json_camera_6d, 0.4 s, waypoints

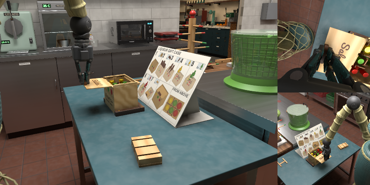R -241 -58 987, -2 95 31, 91 -11 39, 11. Base. Camera 417, -2 -95 -32
{"arm": {"position": [-0.241, -0.058, 0.987], "rotation": [-0.406, -0.294, 0.865, 0.914, -0.112, 0.391], "gripper": 0.011}, "base": [0.000, 0.000, 0.000]}

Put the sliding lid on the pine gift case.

{"arm": {"position": [-0.233, -0.055, 0.991], "rotation": [-0.414, -0.296, 0.861, 0.910, -0.112, 0.399], "gripper": 0.000}, "base": [0.000, 0.000, 0.000]}
